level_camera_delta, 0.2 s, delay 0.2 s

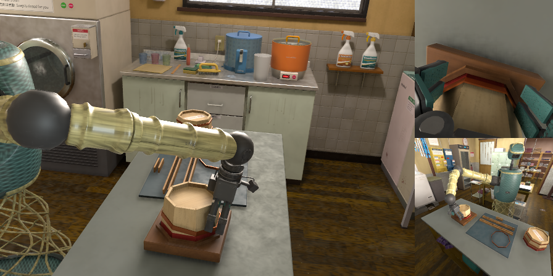R 57 660 926, -17 99 2, -20 -1 -98, 112. Camera 724, 2 40 91, 100 -4 0

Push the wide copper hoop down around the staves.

R492428501500501496500
